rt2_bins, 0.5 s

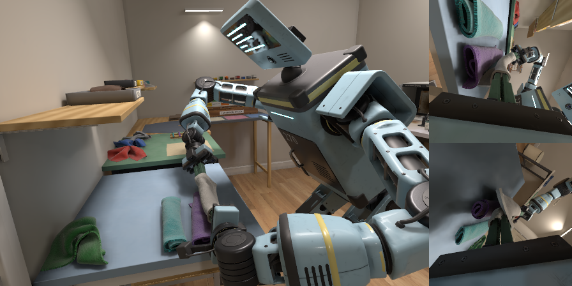R 476 28 836, 0 88 -47, -75 31 59, 5. L 478 260 830, 0 -98 -20, -16 -19 97, 4. Base. Camera 571 801 1162, -18 -95 -25, -98 20 -5

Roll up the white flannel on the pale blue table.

0 111 128 114 117 132 125 255 111 128 114 134 134 130 255 128 128 128
